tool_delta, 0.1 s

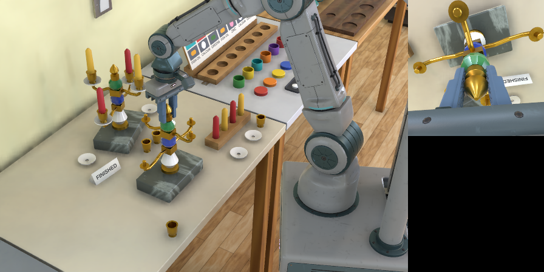R -103 926 1326, -2 100 0, -68 -2 -73, 26. Base. Camera 1153, 0 60 80, 100 1 0

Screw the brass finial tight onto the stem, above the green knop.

R501501500500500504492 B500500500
